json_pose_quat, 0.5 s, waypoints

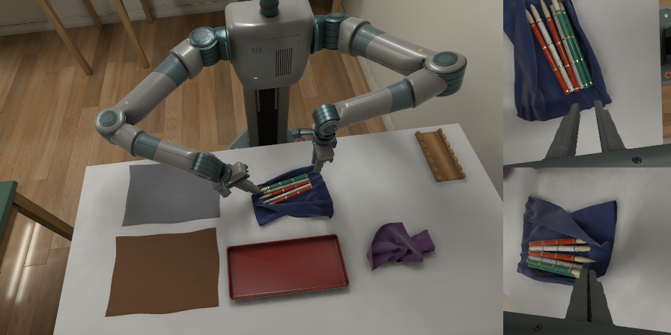R 537 -121 894, 0 57 -82, 8 -82 -57, 2. L 497 106 952, 0 0 -100, -100 0 0, 26. Base. Camera 1057 -133 1934, -51 1 -86, 11 99 -6
{"right": {"position": [0.537, -0.121, 0.894], "rotation": [0.299, -0.953, -0.040, -0.013], "gripper": 0.002}, "left": {"position": [0.497, 0.106, 0.952], "rotation": [0.001, -0.708, 0.706, 0.000], "gripper": 0.026}, "base": [0.000, 0.000, 0.000]}

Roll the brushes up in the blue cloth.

{"right": {"gripper": 0.000}}
